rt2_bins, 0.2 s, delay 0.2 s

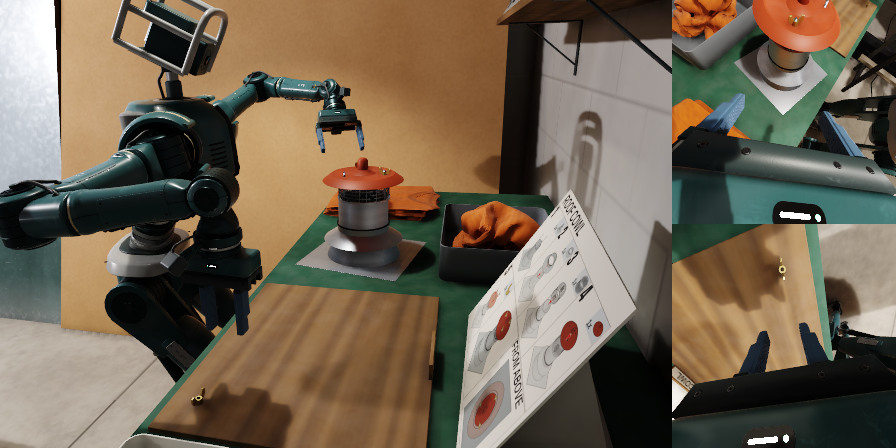R 215 -566 923, -1 0 -100, -94 35 1, 42. L 441 173 1056, 11 -71 -69, -99 -15 1, 104. Base. Camera 362 -1238 1311, 4 94 -33, 100 -5 -3

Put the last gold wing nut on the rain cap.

0 118 114 115 127 128 124 157 128 128 128 128 128 128 14 128 128 128
